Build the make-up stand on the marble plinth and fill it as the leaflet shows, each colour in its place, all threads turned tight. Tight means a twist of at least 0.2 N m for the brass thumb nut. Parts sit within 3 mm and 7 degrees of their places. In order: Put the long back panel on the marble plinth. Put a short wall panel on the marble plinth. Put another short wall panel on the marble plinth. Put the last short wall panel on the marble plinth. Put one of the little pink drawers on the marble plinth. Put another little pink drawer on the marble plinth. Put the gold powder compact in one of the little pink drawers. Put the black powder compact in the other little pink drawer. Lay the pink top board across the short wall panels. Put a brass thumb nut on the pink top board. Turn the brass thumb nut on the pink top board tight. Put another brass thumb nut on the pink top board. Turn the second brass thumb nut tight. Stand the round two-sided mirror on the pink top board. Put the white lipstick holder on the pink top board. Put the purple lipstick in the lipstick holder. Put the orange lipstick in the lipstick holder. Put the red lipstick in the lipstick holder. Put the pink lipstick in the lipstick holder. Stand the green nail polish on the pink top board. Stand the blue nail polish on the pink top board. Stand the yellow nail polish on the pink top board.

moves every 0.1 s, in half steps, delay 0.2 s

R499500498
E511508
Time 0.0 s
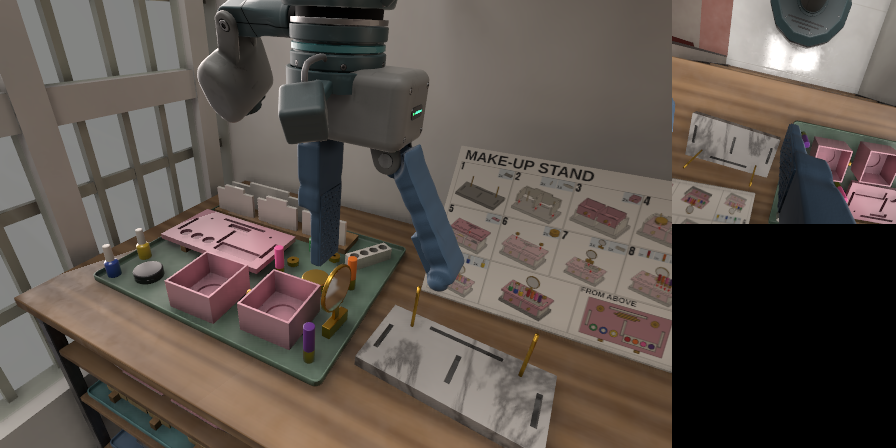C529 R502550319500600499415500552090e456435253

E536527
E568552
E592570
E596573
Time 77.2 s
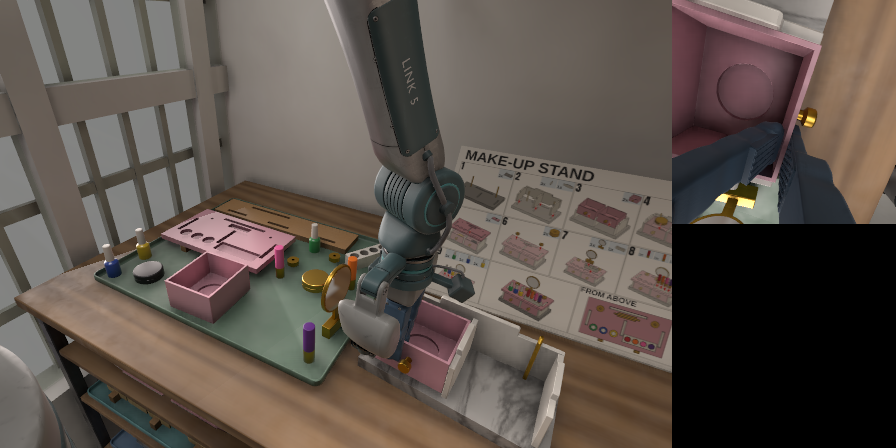C529 R526611346499600500444500417003e484465321

R499502498502500499500
hold
hold
R497502499500500500510
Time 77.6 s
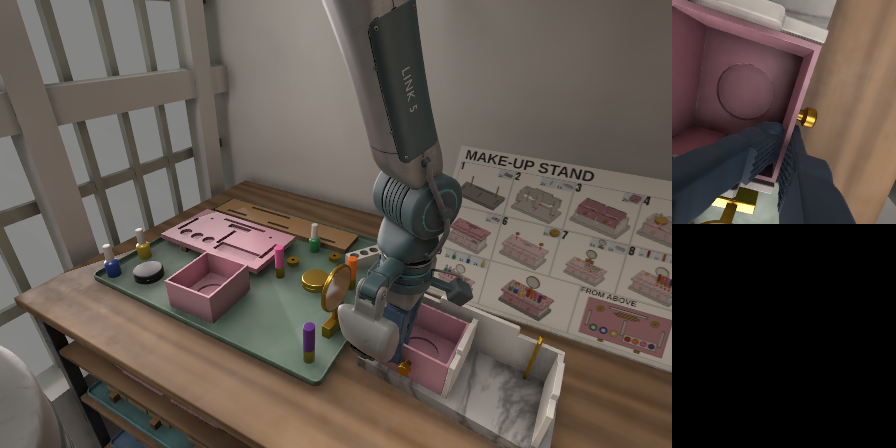C529 R526612346500600501444500417003e485466321

R497502499500500500508
hold
hold
R497496499
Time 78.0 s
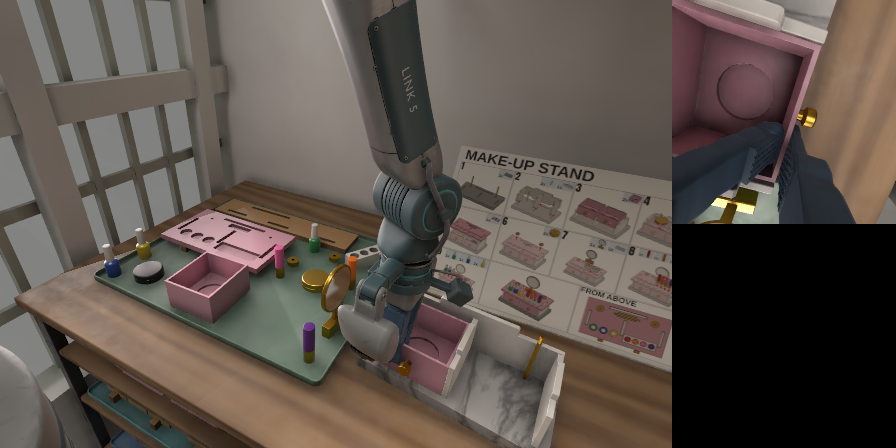C529 R526612346500600501444501417009e485466321

R496488498
R493470497
R491446497500502500500
R473430499500510500504
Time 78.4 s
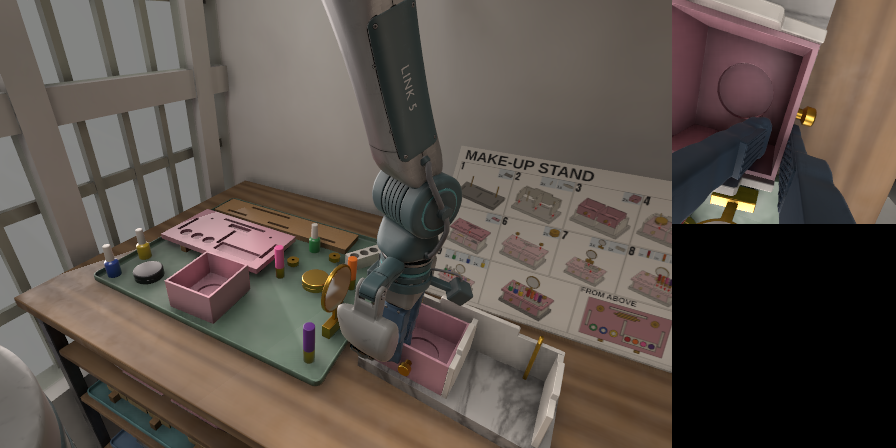C529 R526612346500600501444501417014e484465321

R445426504500520500500
R414440514500530500500
R391460526500540500500
R381484537500548503500
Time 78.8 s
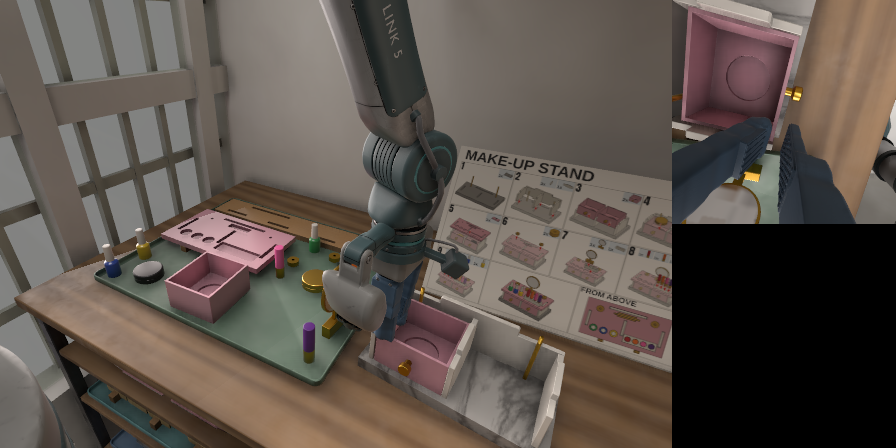C529 R520599346500600501438501421016e476455317

R379498549500550503500
R382508559500552503500
R383514565501552503500
R388518570501552503500
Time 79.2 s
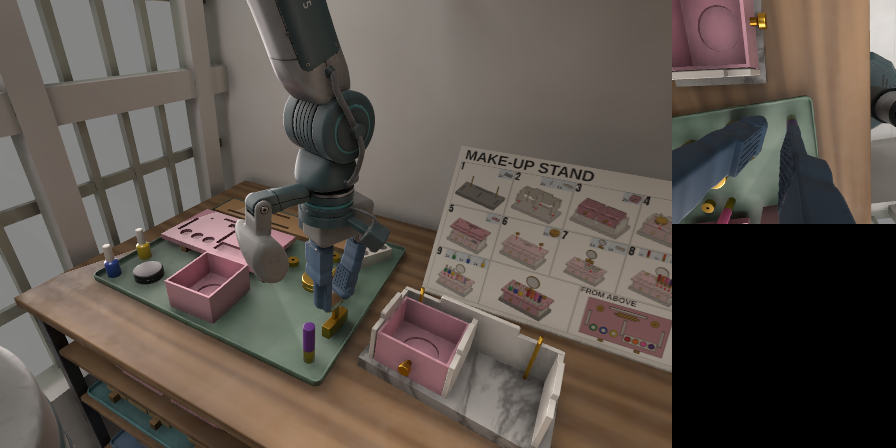C529 R498594354501600501417501444018e462447321

R391522575501550503500
R395524581501550503500
R398524583501550502500
R399524584502550502500
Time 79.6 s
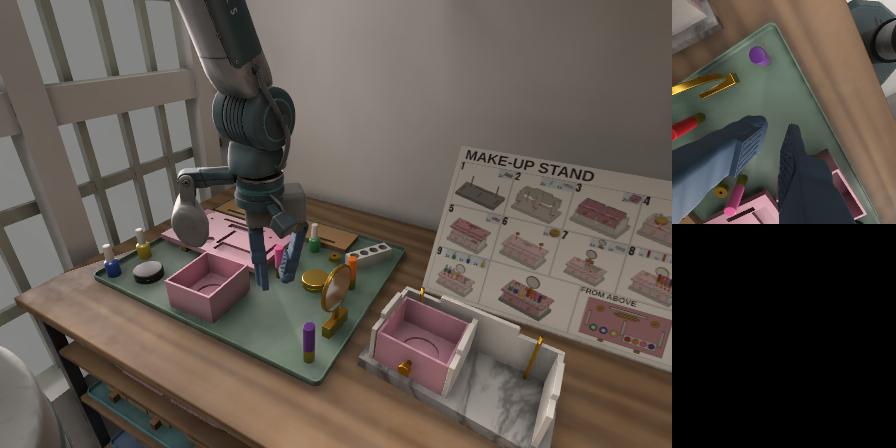C529 R478596366501600500404501473018e451448331

R399524584502550502500
R401524583502548502500
R403522580502546502500
R416518568500540502500
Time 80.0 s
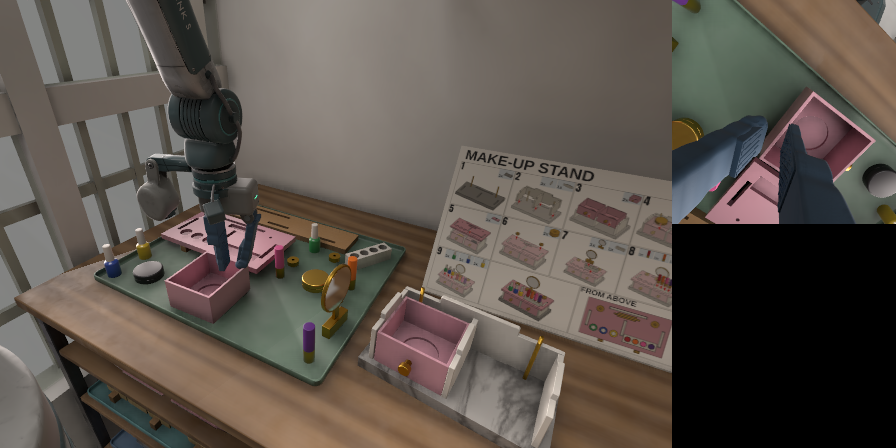C529 R456601385501600499401501513018e439453343

R439514549501530502500
R465510526503518503500
R485506511
hold
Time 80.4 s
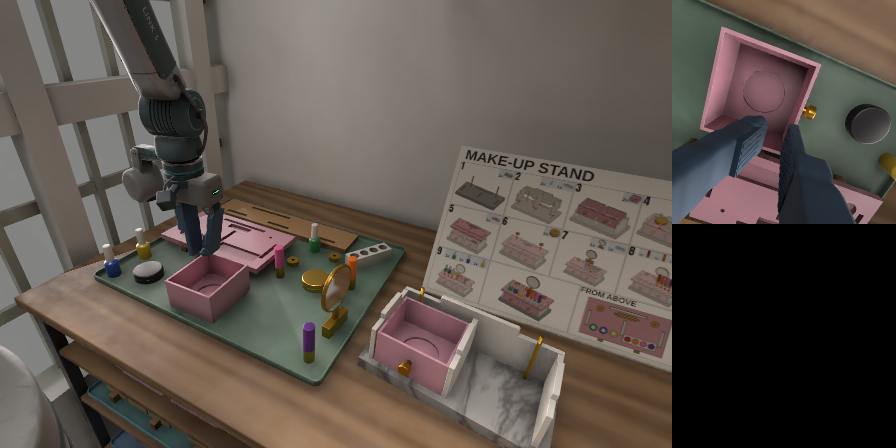C529 R439604398501600498408502539018e429458351

hold
R501502497500500500500
hold
hold
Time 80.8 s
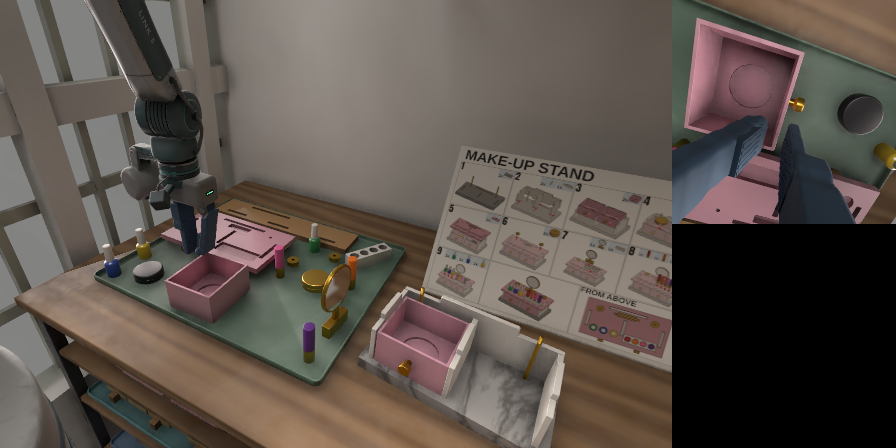C529 R437605400500600500409500542018e429459352

hold
hold
R501500497
hold
hold
R501502497
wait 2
R499506498
R501512497
R501526497
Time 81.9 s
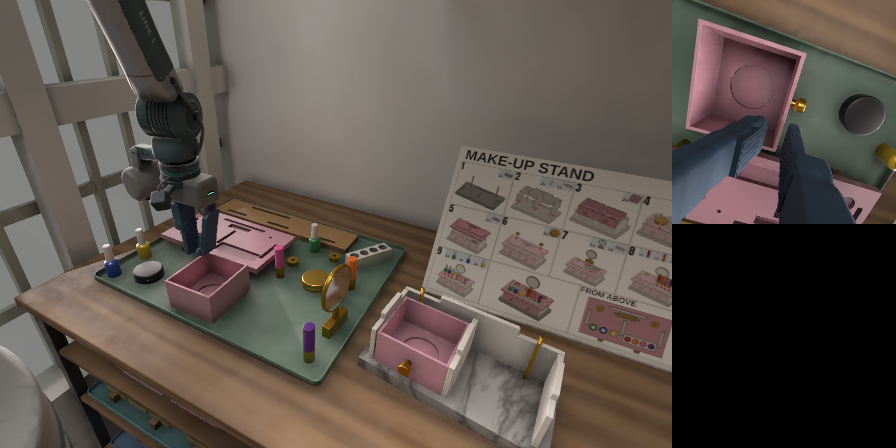C529 R438605400500600500409500542018e429459352

R501536497
R501542497
R501540497
R502530499
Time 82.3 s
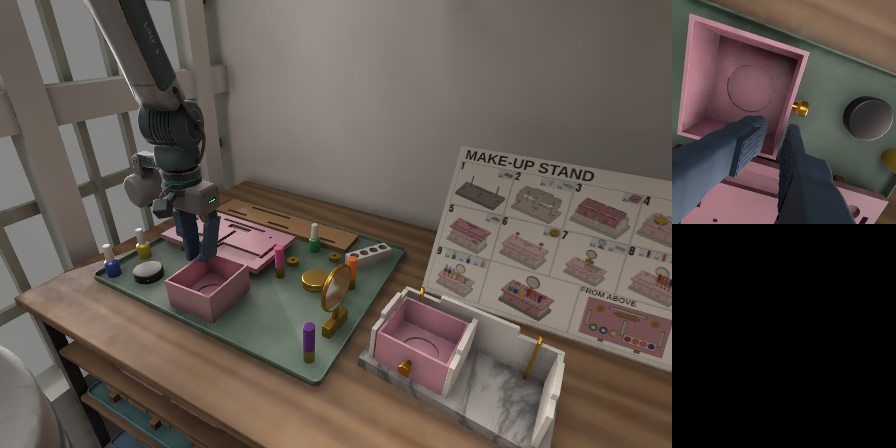C529 R438609400500600500409500542018e429462354

R501520497
R501510497
hold
hold
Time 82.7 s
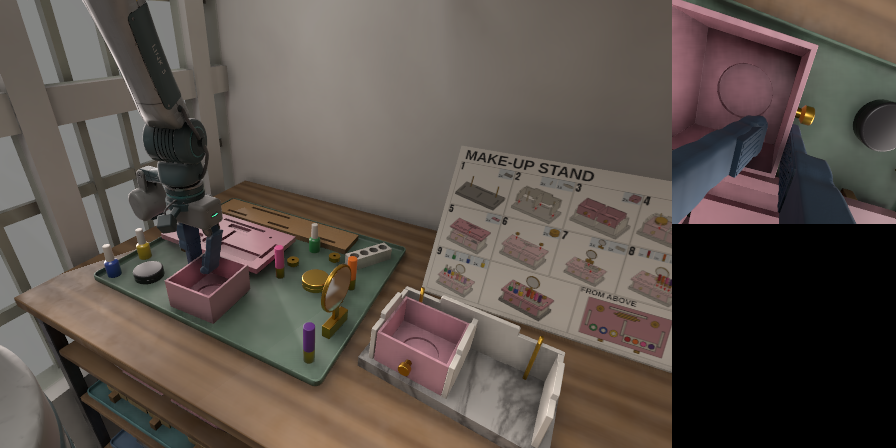C529 R438616400500600500409500542018e430466358

R501500497500500500482
hold
hold
hold
hold
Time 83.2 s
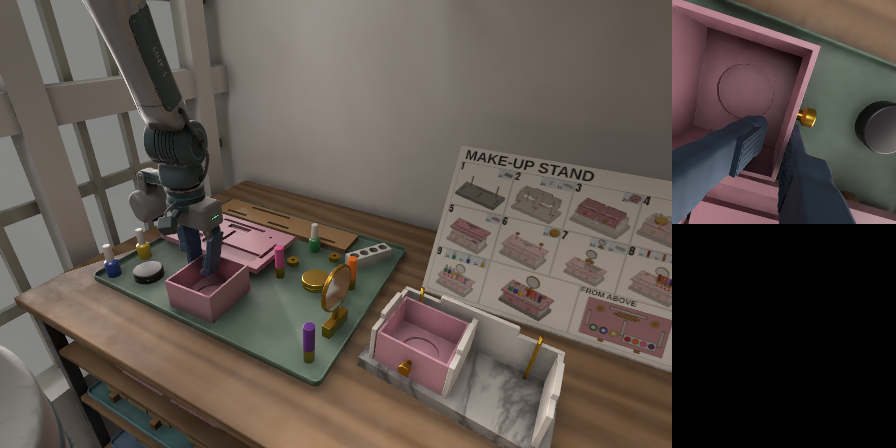C529 R438616399500600499409500542018e430466358

hold
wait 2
R499490498
R499476494500498500500
R504452480500496500500
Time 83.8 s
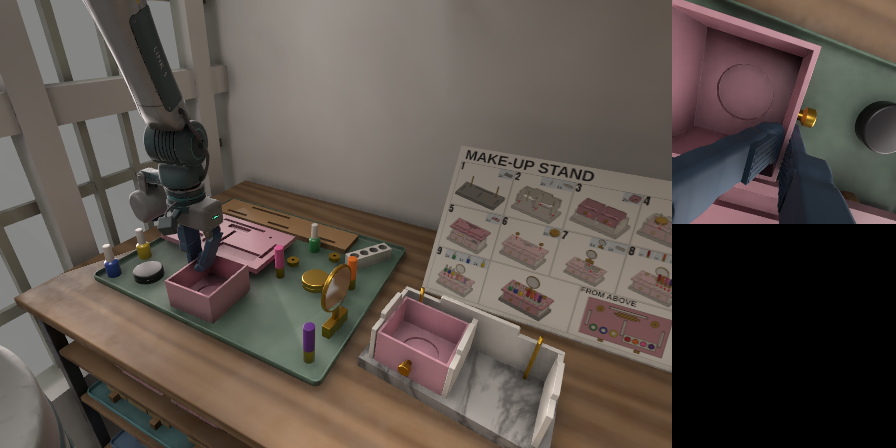C529 R438616399500600500409500542003e430466358

R512434459500492500500
R526426431499484498500
R539432407499476498500
R552446392497472499500
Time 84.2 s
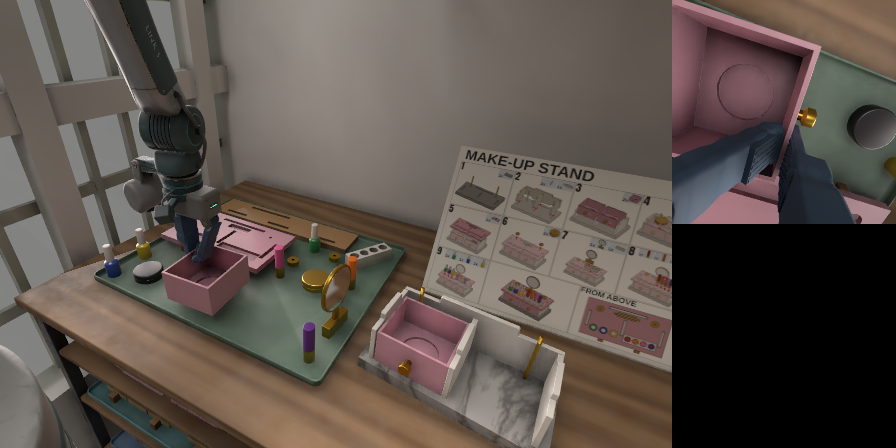C529 R439608396500600500408500540003e430459352

R563458384498468501500
R572470387498466501500
R581474391498464498500
R590478398498462498500
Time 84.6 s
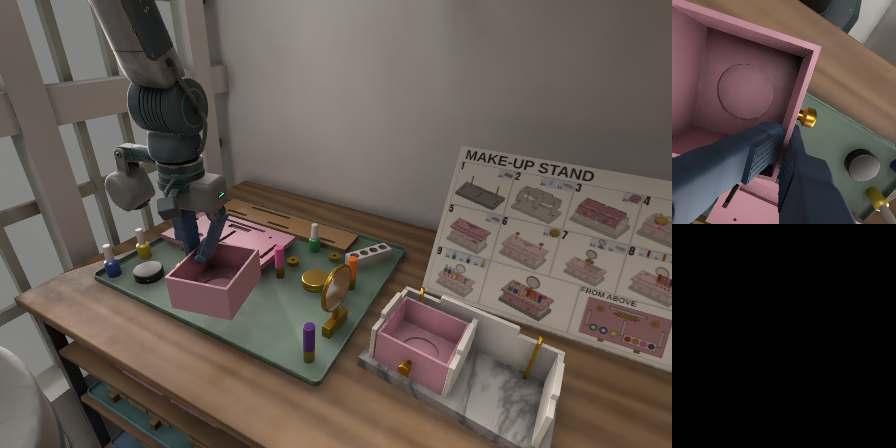C529 R449596376500600501402500521003e435446336

R598480403498460498500
R607484412498458498500
R613486418496458496500
R618488429497458496500
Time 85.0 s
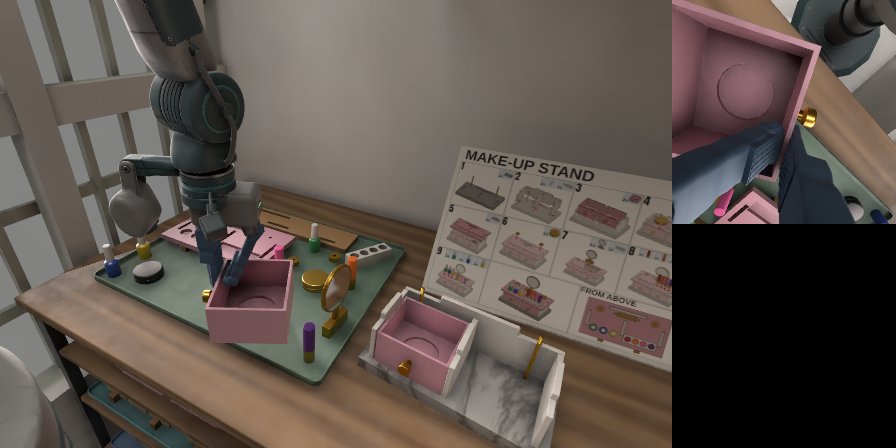C529 R466591356499600501400499495003e445440322

R624488436496458497500
R628490445499458498500
R631492451499458497500
R633496460497460497500
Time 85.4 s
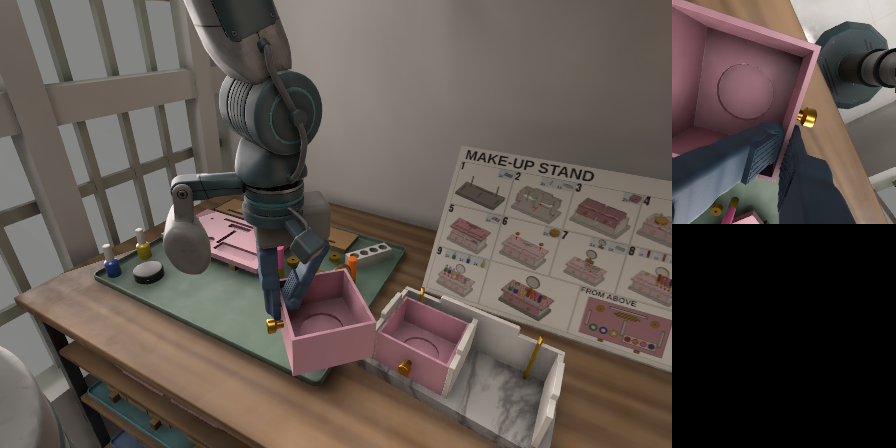C529 R489588341499600501406499466003e455440311

R636498468497460496500
R638500475498460496500
R638504479500460497500
R632512485500462497500
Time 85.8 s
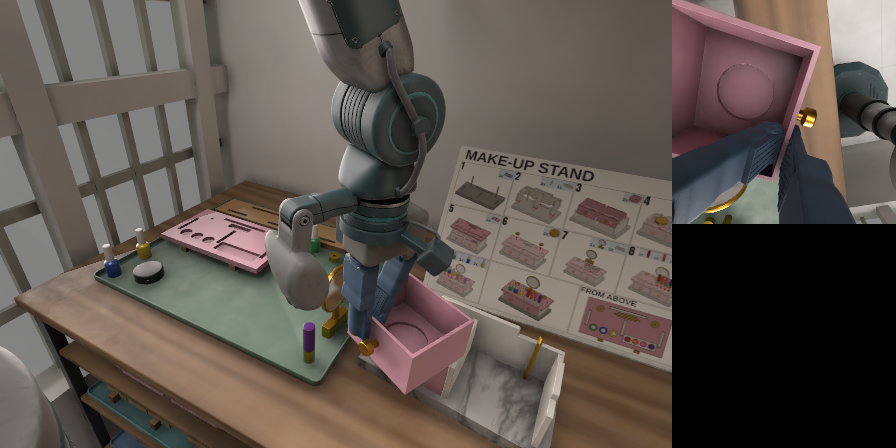C529 R512586333499600500418499443003e468444306

R620520487500466497500
R590524493499474496500
R558522496500484497500
R526514499500492497500
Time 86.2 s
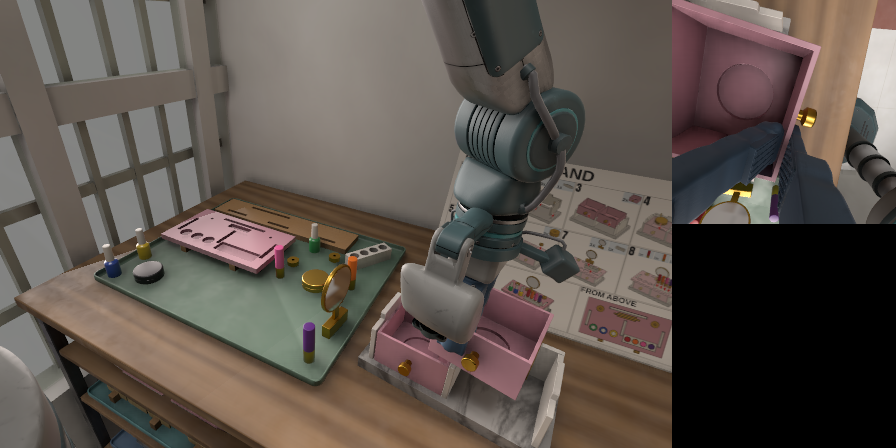C529 R542588329498600500438499421003e482455305

R509504499
R500500500
hold
hold
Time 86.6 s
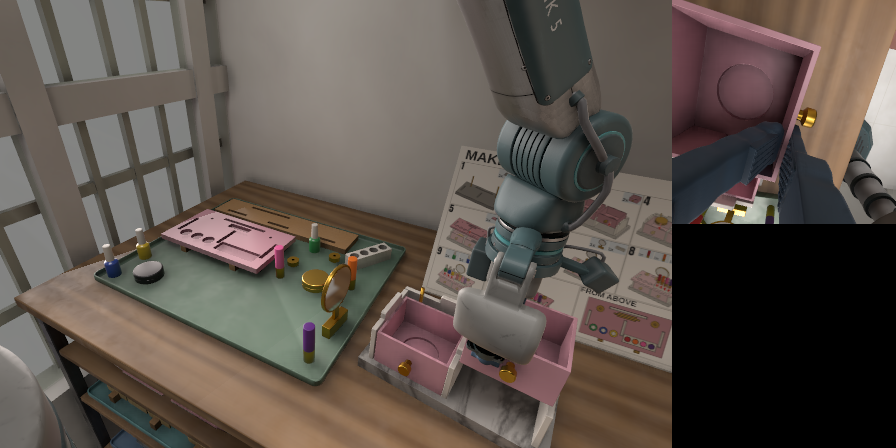C529 R550591328499600500444499417003e487459305

hold
hold
R496500501
hold
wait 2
